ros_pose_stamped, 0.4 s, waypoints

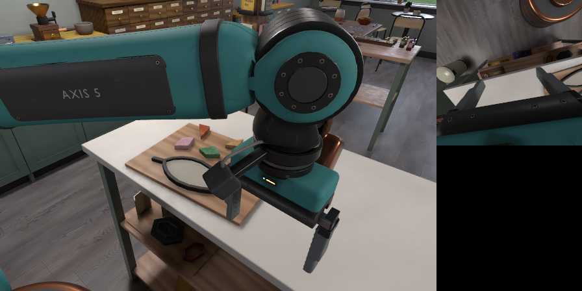R 398 -523 1127, 0 0 -100, 0 100 0, 110. Camera 168 -626 1427, 63 54 -56, 66 -75 2
pose: {position: {x: 0.3985, y: -0.5229, z: 1.1267}, orientation: {x: 0.000, y: -1.000, z: 0.000, w: 0.002}}
gripper: {position: 0.1100}

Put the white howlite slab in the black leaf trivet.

pose: {position: {x: 0.4356, y: -0.4975, z: 1.1136}, orientation: {x: -0.061, y: -0.998, z: 0.001, w: -0.003}}
gripper: {position: 0.0620}
